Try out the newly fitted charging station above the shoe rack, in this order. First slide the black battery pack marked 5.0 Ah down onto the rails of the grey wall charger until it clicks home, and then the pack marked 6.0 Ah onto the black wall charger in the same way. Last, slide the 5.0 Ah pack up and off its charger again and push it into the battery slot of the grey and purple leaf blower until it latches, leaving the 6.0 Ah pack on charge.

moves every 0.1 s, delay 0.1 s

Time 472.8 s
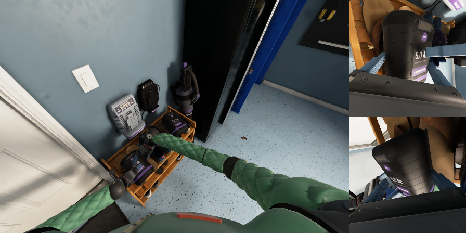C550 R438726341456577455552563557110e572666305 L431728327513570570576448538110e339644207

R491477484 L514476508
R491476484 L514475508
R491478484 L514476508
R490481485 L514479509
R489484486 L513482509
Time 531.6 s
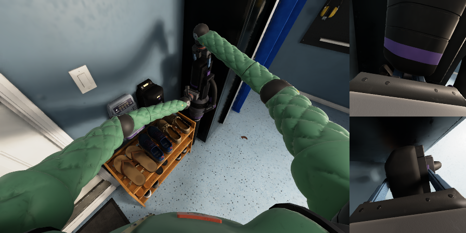C550 R543622469519596522576500435097e602591352 L543668471554491584584500446020e435624335

R500504497 L500501496
R499504498 L499502496
R499504498 L498502496
R499504498 L499501496
R499503498 L499501496
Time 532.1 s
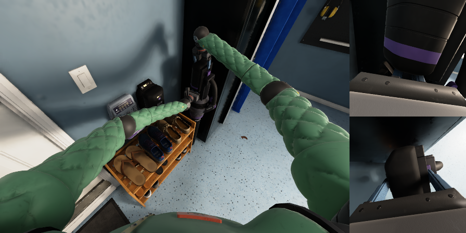C550 R543626469519596522576500435097e602593351 L543672470554491584584500446020e437625334

R499502498 L499500496
R499500498
R499498498
hold
hold
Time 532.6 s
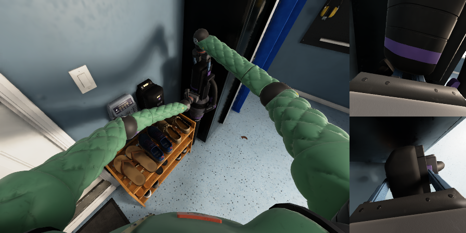C550 R543628469519596522576500435097e602593351 L543674470554491584584500446020e438625334

L498498494
L495501490
L488503480
L481503470
L476503463
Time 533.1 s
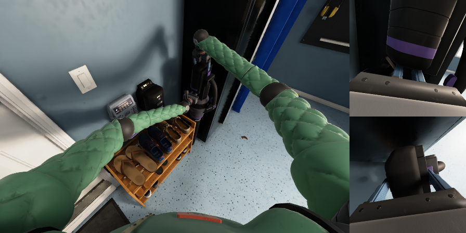C550 R543630469518596521576499435097e601594351 L539675464554490584584500446020e429629331

R498491498 L475504460e466514487
L478505457e467513485
L482503456e470513484
L487501453e473515482
L491498455e477513483
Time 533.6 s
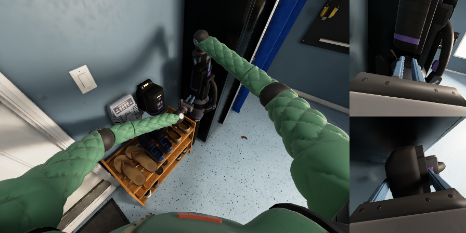C550 R544630469519596521576499435097e602594351 L529677443553490584585500447020e407637322

L494498463e486509487
L496498474e493506492
L498498485e501503498
hold
hold
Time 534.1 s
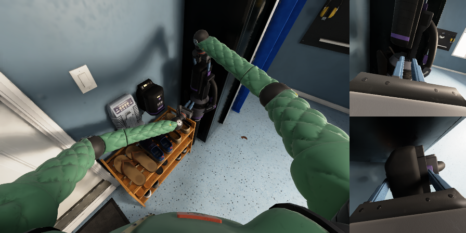C550 R544630470519596521576500435097e602594351 L528676432553490584584500446020e400641317

hold
L499497498
hold
L498497498
L498496497
L498496497
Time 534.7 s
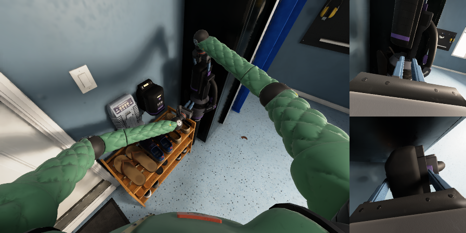C550 R544629470518596521576500435097e602594351 L527676432553490584584500446020e399640316

hold
hold
L508494498498499499540
L518490498496497498540
L530485498494495496540
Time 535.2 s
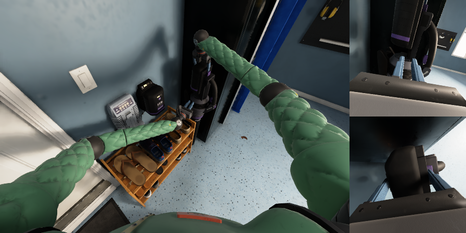C550 R544630470519596521576500435097e602594351 L530675432553491585585498447020e402641316

L537481499492494496540e539504508
L543479498490493495523e543500511
L542478498490493495500
L543479497490493495500
L543479499490493496500
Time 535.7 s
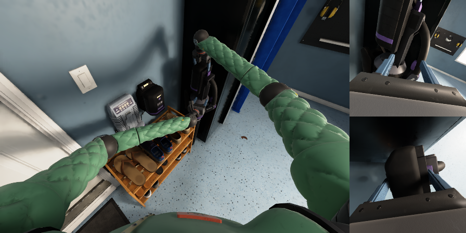C550 R543629470518596521576500435097e602594351 L549667432542501591589484458068e420642320

L540482503491494496500
L534486508493495497500
L524492515496497498500
L516496520498498499500
L509499522
